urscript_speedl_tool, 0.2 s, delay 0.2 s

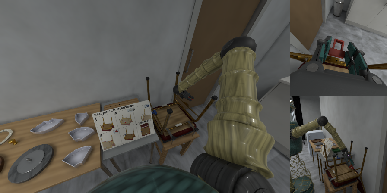R 467 665 772, 74 61 27, 35 -1 -94, 49. Camera 1520, 0 65 76, 100 0 0

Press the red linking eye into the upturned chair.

speedl(in_tool([0.002, 0.003, 0.000, 0.00, 0.00, 0.00]), a=5)
rq_move(167)
